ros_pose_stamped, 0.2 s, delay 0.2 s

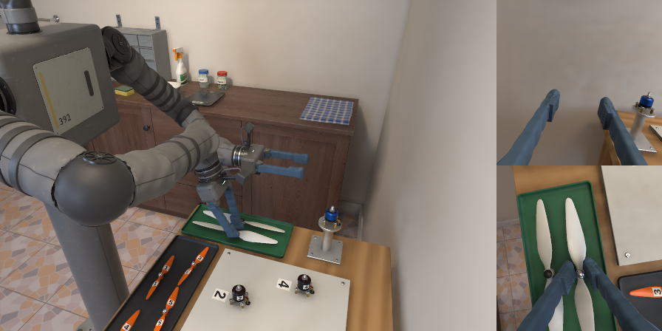R 495 -13 24, 34 -3 -94, -10 -100 0, 14. L 638 170 130, 100 -9 2, -9 -100 0, 60. Camera 683 -633 608, -20 83 -52, 97 24 0
right_pose: {position: {x: 0.4954, y: -0.0126, z: 0.0239}, orientation: {x: 0.983, y: -0.047, z: 0.176, w: 0.008}}
right_gripper: {position: 0.0136}
left_pose: {position: {x: 0.6378, y: 0.1705, z: 0.1297}, orientation: {x: 0.698, y: -0.031, z: 0.715, w: 0.031}}
left_gripper: {position: 0.0604}

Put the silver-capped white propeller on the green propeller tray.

right_pose: {position: {x: 0.4954, y: -0.0127, z: 0.0219}, orientation: {x: 0.983, y: -0.047, z: 0.175, w: 0.008}}
right_gripper: {position: 0.0237}
left_pose: {position: {x: 0.6378, y: 0.1704, z: 0.1298}, orientation: {x: 0.698, y: -0.031, z: 0.715, w: 0.031}}
